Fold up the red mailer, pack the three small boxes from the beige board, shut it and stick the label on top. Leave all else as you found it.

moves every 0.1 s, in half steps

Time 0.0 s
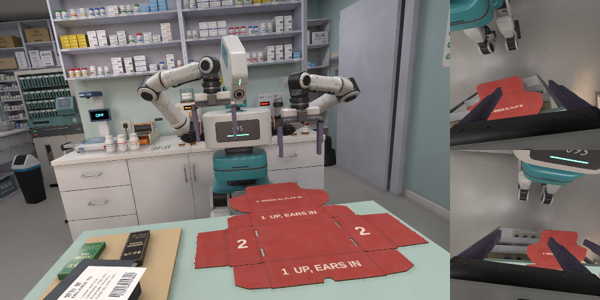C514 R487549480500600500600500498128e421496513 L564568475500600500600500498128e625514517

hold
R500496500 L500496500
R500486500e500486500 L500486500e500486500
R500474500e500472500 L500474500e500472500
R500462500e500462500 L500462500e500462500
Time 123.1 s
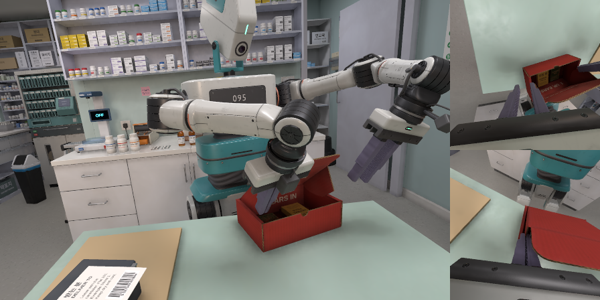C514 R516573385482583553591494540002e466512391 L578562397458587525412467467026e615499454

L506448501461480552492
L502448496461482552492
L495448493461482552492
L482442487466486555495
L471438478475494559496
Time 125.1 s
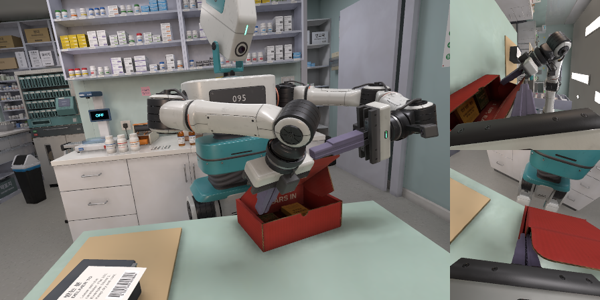C514 R516573385482582554591494540002e466512391 L545541383404520483483403483000e626520467

R497500501497502501500 L499514502503498499500
R494498499496504503500
R492496498496504504500 L499504502501500498500
R494494499496504504500
R494494499496506504500 L499502502
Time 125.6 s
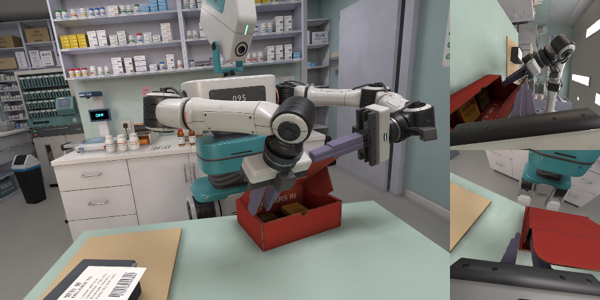C514 R514572385481584551593498537028e464511390 L545542383404521482482403482000e626521468

R496492496495504502500
R506480470486502497500
R511468447480502490500
R480470450490502479500
R439476465502502470532
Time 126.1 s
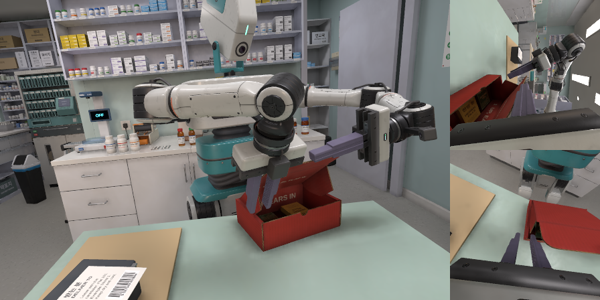C514 R511566375491590544594492535028e459507390 L545542383404521482482403482000e626521468

R432472497504512466500
R444462530497522470500
R456454556492530471500
R463452569491534473540
R481458578494536472540e365498555
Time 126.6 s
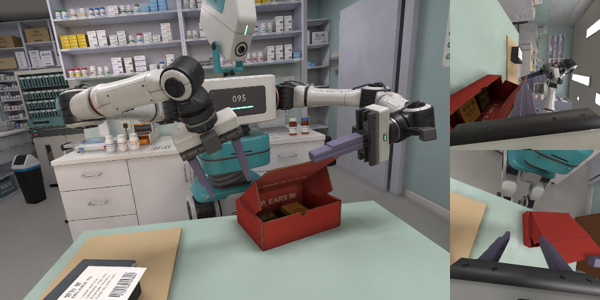C514 R499556384523590537594469516081e417506394 L545542383404521482482403482000e626521468

R502468581494536472539e391500557
R531490581499532479500
R560510573505524485500
R577524565508518488500
R581526565507518490500
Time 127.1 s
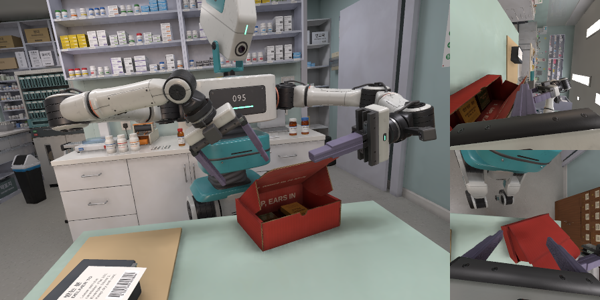C514 R511556406549583526587452490120e403507401 L545542383404521482482403482000e626521468

R580526565507518490500e538498479
R579526562507518490500
R577532552504516491500
R575542542504512491500
R568552525
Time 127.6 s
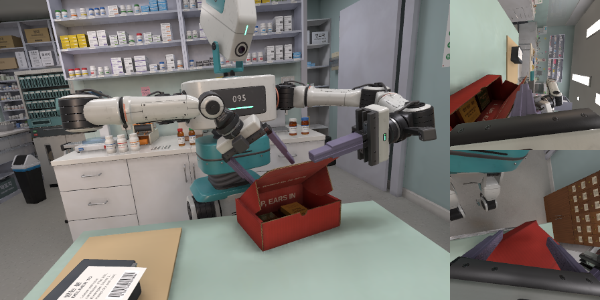C514 R531565420558578523581446476120e416508394 L545542383404521482482403482000e626521468

R559558512501502498500
R538542504
hold
R502502496
hold
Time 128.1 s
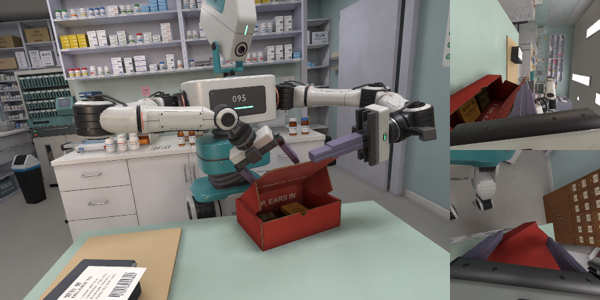C514 R538572421559578522581446475120e425512391 L545542383404521482482403482000e626521468

hold
hold
R500508500498498499500 L503510495513496502500
R500514500496494498500 L504518488522494505500
R501516498496492498500 L504522487527494505500
R499516497496492498500 L504522487530492506500
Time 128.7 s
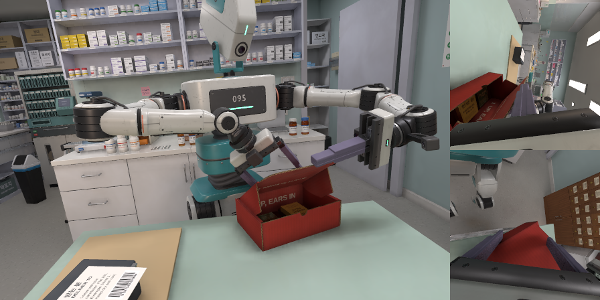C514 R538574421559578523581445479120e425514391 L546545381404521482486406468000e625521466

R498510499 L506522487539490506500
L505526489547490508500e491492482
R501502498e500492500 L504528488549490509500
L503528490547490508500
L501530494546492507500
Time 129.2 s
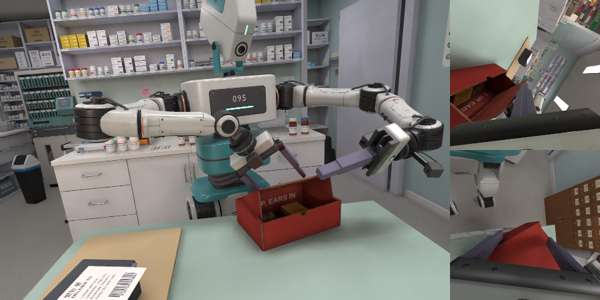C514 R538575421559578523581445481120e425513391 L547551377404520481498426432000e623520463

R501500498498500499500 L500534496541492507500
L496536503533494505500
L496536509525498504500
L491534518515500501500
L486534524507502499500
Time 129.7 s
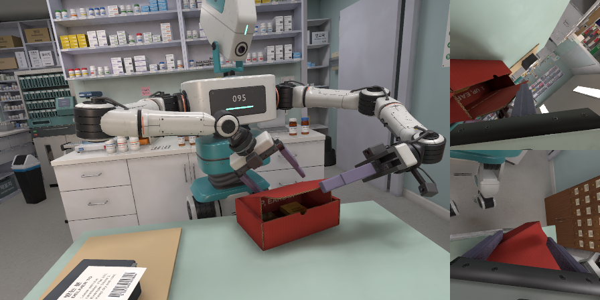C514 R537576422558578524581445481120e425513391 L548558376404520479507446416000e622523461

L482534531
L480534535
L480524530
L487510516
hold
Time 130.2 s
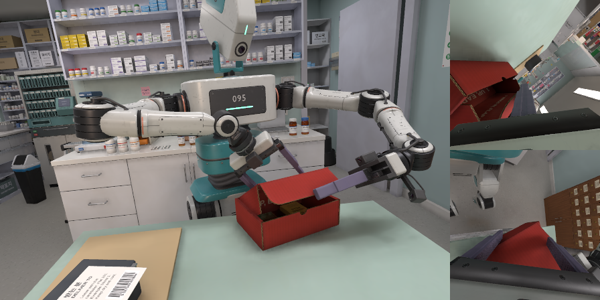C514 R537575422559577524581445480121e425514391 L547564380404521479507448415000e623525464

hold
hold
hold
L494514513482506495500
L492524521462510492500
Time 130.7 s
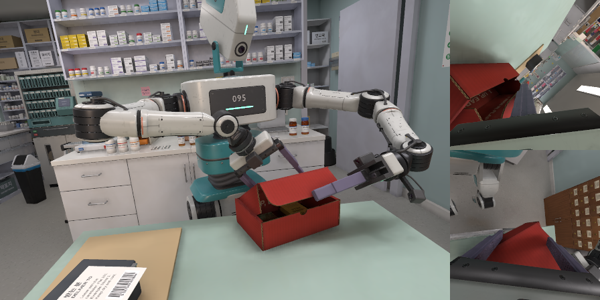C514 R537575422559577524581444481120e425514391 L546566381405522479504440420000e624525464

L493522523449512490500
L492510521441514488500
L491504522439516487500
L490502524439516487500
L490502524439516487500
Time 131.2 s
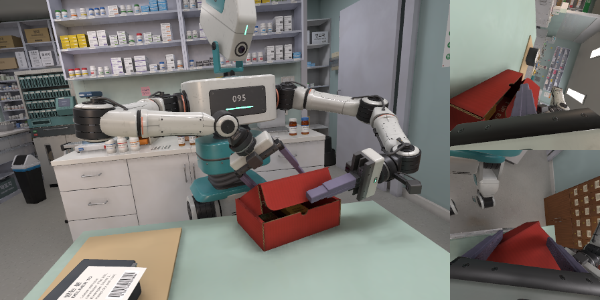C514 R538575421559577524581444481120e425514391 L544568386405522479488408462000e626531470

R502504496 L491502522443514489500
R502518496 L496510512459512493500
R502532496 L500516500478508495500
R500532496 L502518492
R497526496 L501518494499502502500
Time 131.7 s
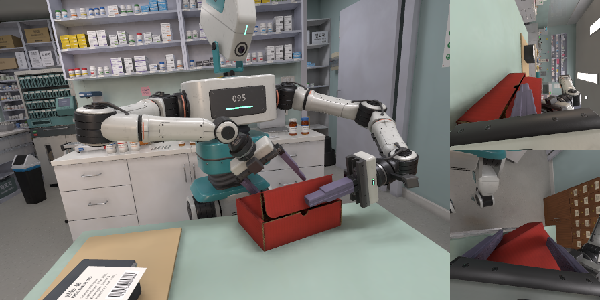C514 R538579421560576523580442483120e425516391 L544572387405522480481403488000e625535471

R497520496 L501516494
R497518496 L503514495
L501508498
hold
R499510497
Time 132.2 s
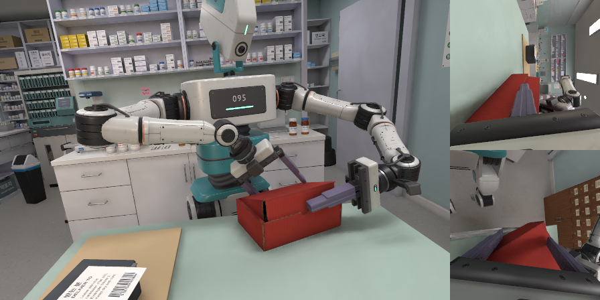C514 R538581421560577523580443482120e425517391 L544575386404521480481403487000e624537470

hold
hold
R499514497 L506488487e497486487
R499520497 L510474476e496478482
R496522498 L504454484490502497500e503478495
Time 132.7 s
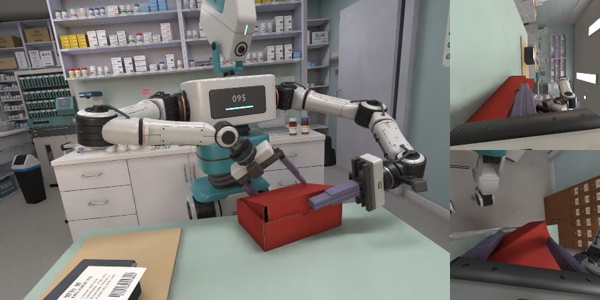C514 R538582421560577523580443481121e425517391 L545571383404521480481403488000e623534467

R496520498 L490444506484504496500
R497518501 L482462531487502498500
R497516501 L478496547
R496504503 L486526538
R496492504 L494540517
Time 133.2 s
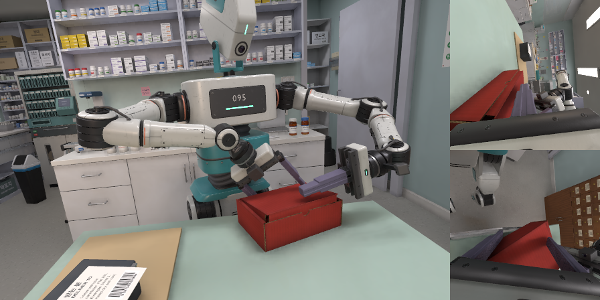C514 R538583421559577523580443481120e425518391 L541568391404521480480402496000e627533474

R496482504 L497540505500502500500
R497478505 L499536502
R499478506 L499532502
R500478504 L499528502
R499486502 L499516502
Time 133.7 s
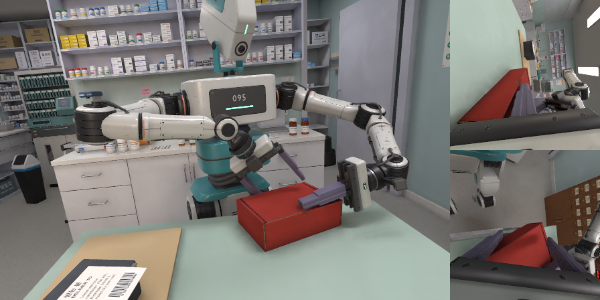C514 R537578422559578523581444481120e425515391 L541575392404520480480402496000e626537473

hold
hold
R487456489500500500460 L509490509
R477414479500500500460 L517474515
R476398477501500498460 L523464516
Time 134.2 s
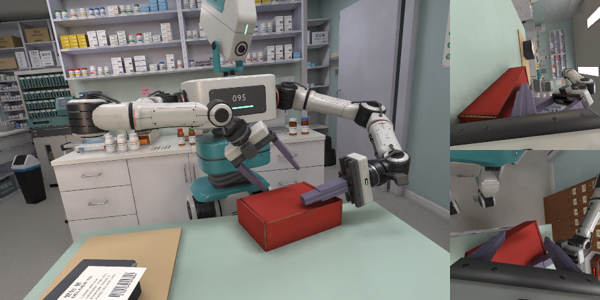C514 R534565419559577523581444481095e421511392 L543572394404521480480402496000e627536475

R485408472501502494460e468468515 L521466515
R510440462503508472460e450506520 L524468514
R533472456506516452460e441550524 L524468514501500498500e513476518
R534482450509518442460e441570529 L522474513504500488500e515460519
R525474445508518439469 L519482512505498478500
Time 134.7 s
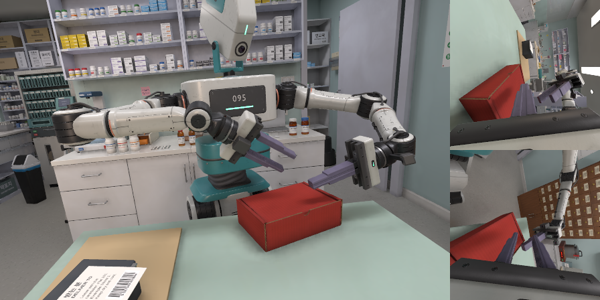C514 R539552408585550518553421470031e408516398 L550565398406527480473404494000e631529481

R511468443507518441500 L517488511506496474500
R499466439507520445500e459580542 L517490511506496474500
R495478439503522463500e470544529 L513492509506498479500
R494494445499524484500 L511494505504500484500
R496500451499526493500 L509496504504500487500
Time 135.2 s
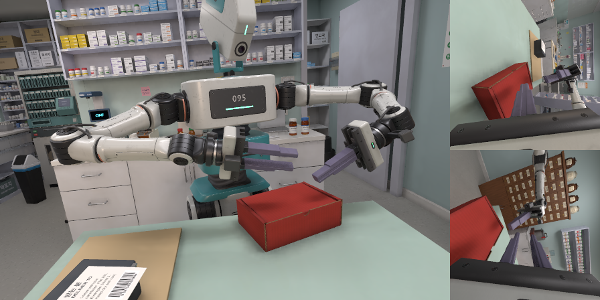C514 R538547392598518499516409461030e398529406 L553562400414546480455411489000e634519485

R496500455500524496500 L509496504504498488500
R495498453500526496500 L509494504504498487500
R494500436502534496500e527404478 L510492507504498484500e498488499
R487504415501544498500e532424480 L512492508505498480500e501472503
R477510408501550498500e533448483 L516492508506498479500e502460501
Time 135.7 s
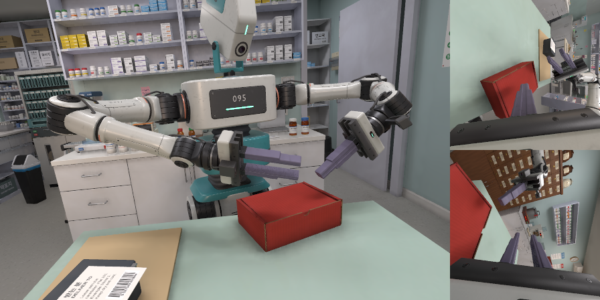C514 R537547377595515473502409458030e403509401 L556561402421558480444419484000e634513486

R455508406499556497500e516480490 L516490508505498476500
R436508405499562497500 L519492512507498472500
R424510406499564497500 L519490512508498470500
R416510413500564496500 L521492508508496470500
R403510431500564496500 L521496508508496470500
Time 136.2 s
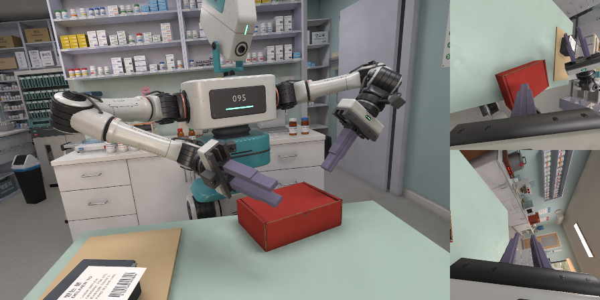C514 R517550350562512422474409466030e407508398 L562558405441579483424439477000e633503485

R391510450500562496500 L521496508508496470500
R384508460500562496500e515520492 L521498506508496470500
R379510469501564494510e521518488 L522500505510498471500
R379512486499562493500 L522502505510498471500
R380512507498560495500 L523504503509496473500
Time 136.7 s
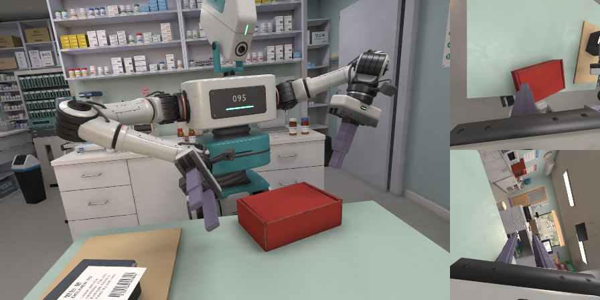C514 R484553343510510401457411486040e410513396 L568558406466593489412464470000e629494479

R380512520498558495500 L525506504509496473500
R396512524500550496500 L523506503508496475500
R436514517500532496500 L515504501506498483500
R475516510500516496500e500544504 L509504500504498488500
R490516506499510497500e478588522 L507502499502500492500
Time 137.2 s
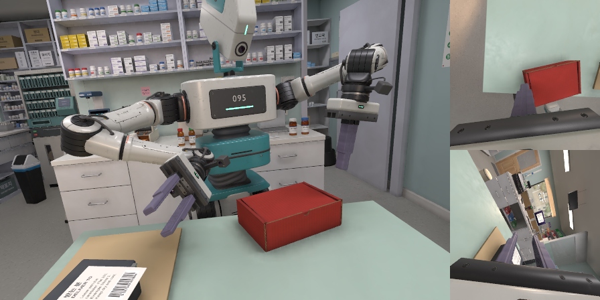C514 R466556347480511403453412500040e411522396 L572559406482598493408481466000e625488474

R480514504498510499500e469600536 L504502500504500493500
R472512502497510501500e476576535 L504502500504498493500e490488493
R477512502498510499500e486556529 L506502501502498492500
R480514504498510499500e489550526 L506502501502500492500
R487534504e495546524 L511504501504500488500
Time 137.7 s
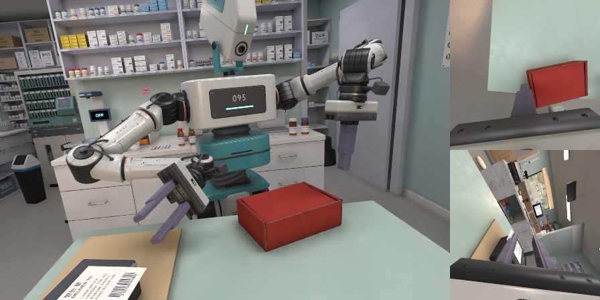C514 R460560348470510405453412505040e406542405 L574560407489599496407488465000e623485472

R493566501500502500500 L520508501508498479500
R497560501 L518506500507496481500
R500530500 L507502499503498490500
L502500501
hold
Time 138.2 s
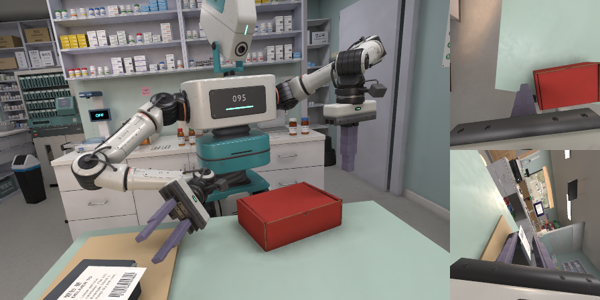C514 R459571348470510405453412506040e406548407 L577561407500600500407500463000e619483468

hold
R499500497
R495504479
R488508461
R484508452
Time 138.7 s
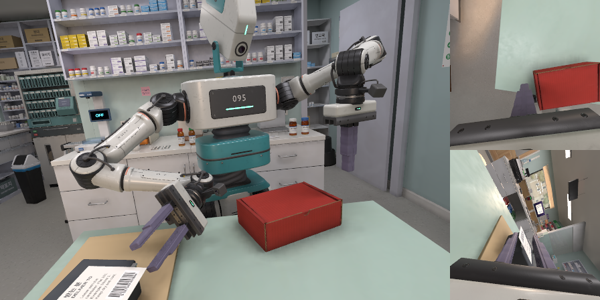C514 R458571344469510405453412506040e406547407 L577561407500600500407500463000e619483468

R484506452
R488504458
R491502469500500500460
R497500483
hold
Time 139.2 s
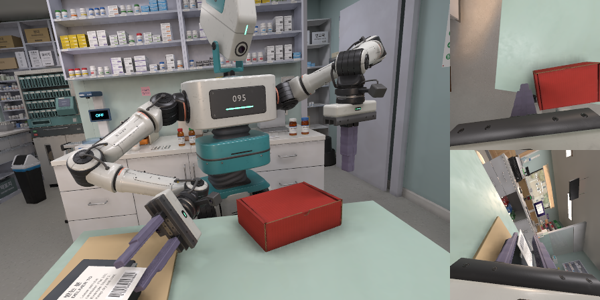C514 R455572334469510405453412506040e404545407 L577561407500600500407500463000e619483468

R504498500
R504498500
R503498499
hold
hold
R500486500499498497500
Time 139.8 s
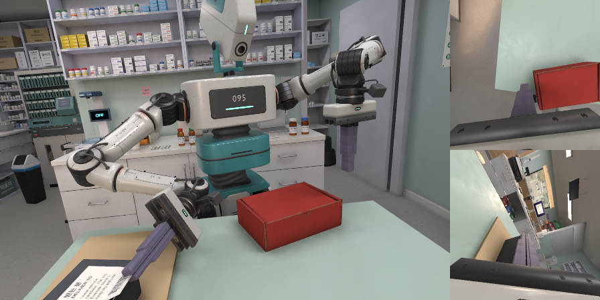C514 R455572334469510405453412506000e404545407 L577561407500600500407500463000e619483468

R495472502500498496500
R488462501498500495500
R484462501499500493500
R481458502500500491500
R479452503498500490500
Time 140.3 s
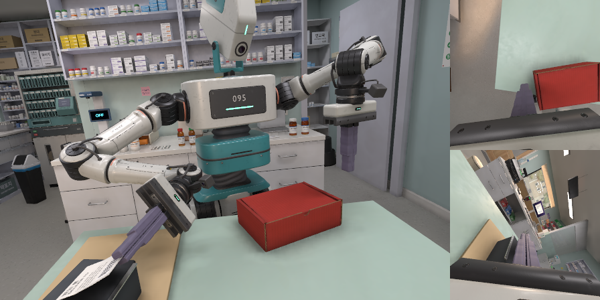C514 R452562334471512405448415506000e399540409 L577561407500600500407500463000e619483468

R478448504
R477446502
R479442501499502506500
R490444497501498512500
R536462487500480509500
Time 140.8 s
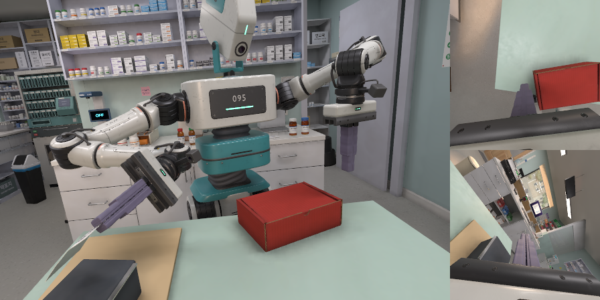C514 R447549335470511405448415506000e393532411 L577561407500600500407500463000e619483468

R582484474500462504500
R609498470499452502500
R619504472500450500500
R623508488500448500500e506490492
R624508502500448500500e504492493
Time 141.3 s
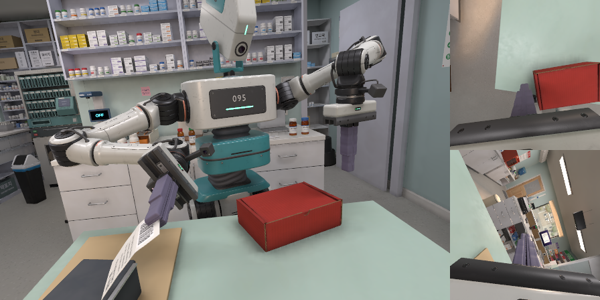C514 R475546328512510401452413485000e394531410 L577561407500600500407500463000e619483468

R623508515500446500500
R622508525500446500500
R618508541500446500500
R614508555502444501500
R602508569502444501500
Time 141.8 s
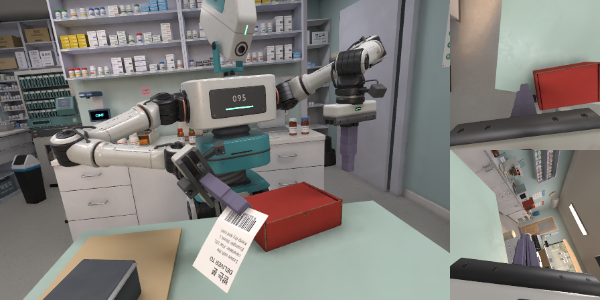C514 R507548337557511419465413464000e396531408 L577561407500600500407500463000e619483468

R591508582500444500500
R584508591501444498500
R576508599501444498500
R560508608500446500500
R545508616500448500500
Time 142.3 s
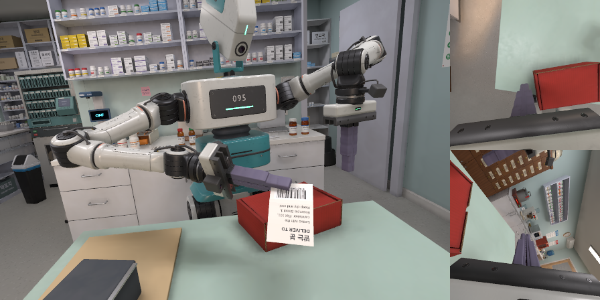C514 R529549362590510457487413452000e396532409 L577561407500600500407500463000e619483468

R534508620500448500500
R528508619500450500500
R513506616502452501500
R499504618502452501500
R491504616500454500500e494506508
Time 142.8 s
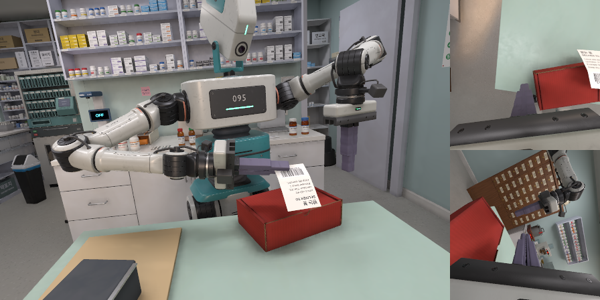C514 R534551395599511502510414450000e394535411 L577561407500600500407500463000e619483468

R491506607500458500500
R495504567500474500500
R497502523500490500500
R499500502
hold
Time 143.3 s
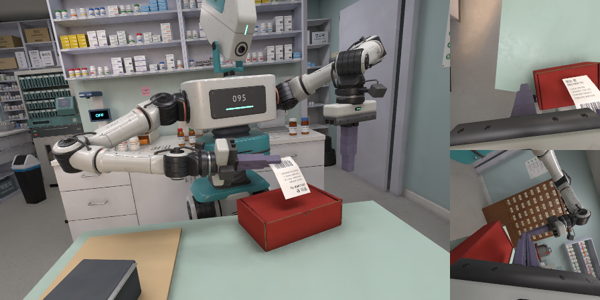C514 R532552410597511521520414454000e394536412 L577561407500600500407500463000e619483468

hold
hold
R500528500 L482504495
R500554500 L463508488
R498556504 L454510484502498501500
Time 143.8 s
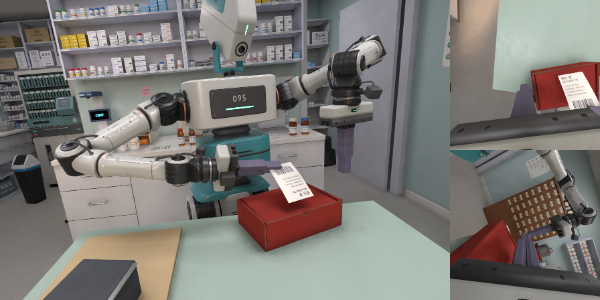C514 R532558410597511521520414454000e395540413 L573562406500600500407500463000e617483465

R496548507e503536517 L456510485
R496540513e498534521 L458510486500498500500
R493534514e497530523 L458510486
R493530514498500499500e497528523 L456508485
R496530513e498528521 L459508484
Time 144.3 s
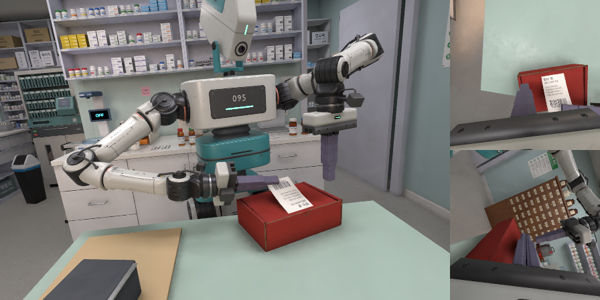C514 R531568413597510521519413454000e394549418 L561564401500600500407501462000e610483456

R496528512504500502500 L458510486500498500500
R496526509509500504500 L456512485
R496516504507500504500 L444522478
L434534471
R500500500 L436540472
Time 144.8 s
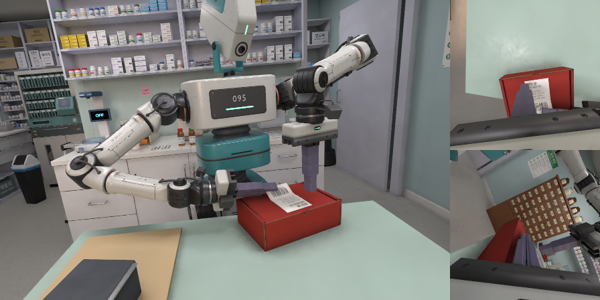C514 R530573415597511522521416450000e394551421 L547570396501600501408501461000e599485446

L448542478497500501500
L472540488
R500500500500500500512 L491534496
R500498500 L498520499
hold
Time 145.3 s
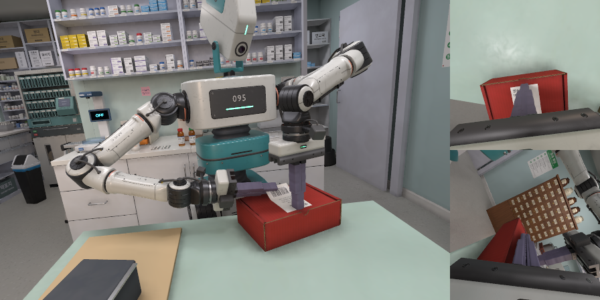C514 R530573415597511522521416450000e394551420 L540578393500600500408500461000e593490441

R500496500
R500494500
hold
R496498503
R486496511
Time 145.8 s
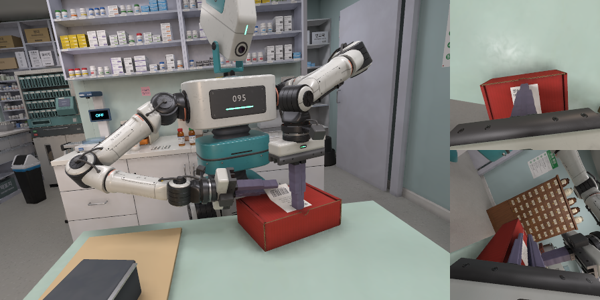C514 R530572415597511522521416451012e394550420 L540578393500600500408500461000e593490441

R472494520500500500528
R458488517e466482532
R447480503e460474536
R435470483 Le498498499
R423460466
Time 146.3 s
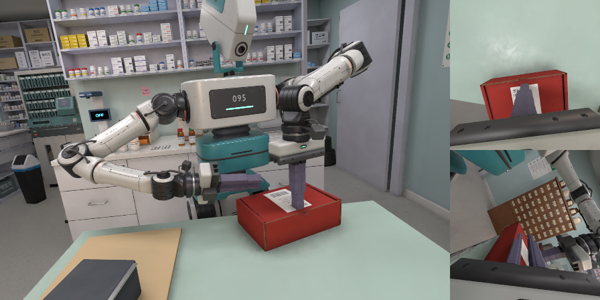C514 R519569418597511522521416451015e384543428 L540578393500600500408500461000e593489441

R417454456
R415454455
R417454456
R422456459
R452472471
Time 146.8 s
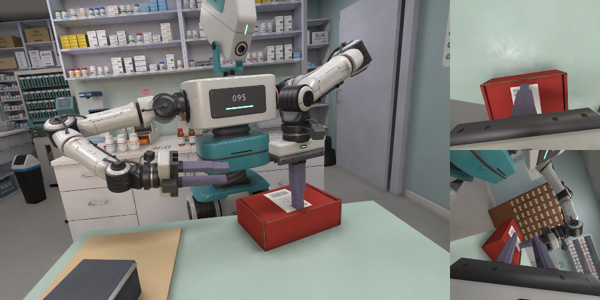C514 R495555405597512522521416451040e375521435 L540578393500600500408500461000e593489441

R484490487
hold
hold
hold
hold
R501502498502500501500
